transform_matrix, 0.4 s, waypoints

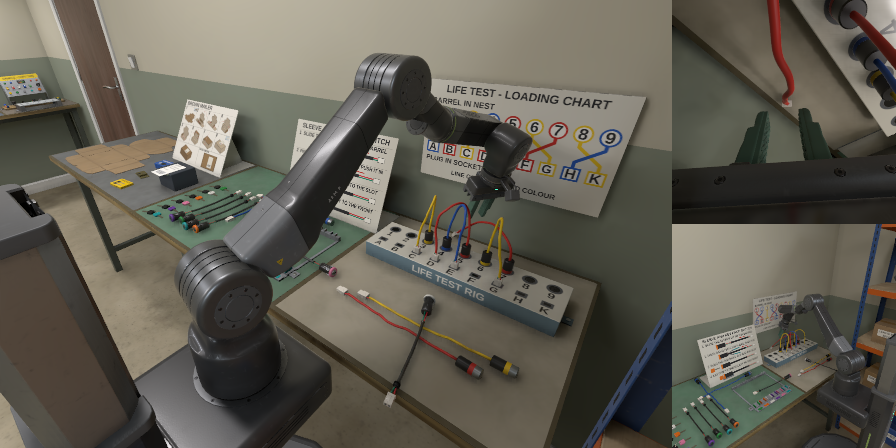R 757 -148 129, 19 24 -95, -81 59 -1, 28. Base. Camera -144 -414 605, 65 56 -51, 65 -76 -2
matrix: -0.562 -0.806 0.186 0.757 -0.768 0.592 0.244 -0.148 -0.307 -0.006 -0.952 0.129; gripper: 0.028
base: 0.000 0.000 0.000

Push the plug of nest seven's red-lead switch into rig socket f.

matrix: -0.561 -0.806 0.187 0.757 -0.768 0.592 0.244 -0.151 -0.308 -0.007 -0.951 0.119
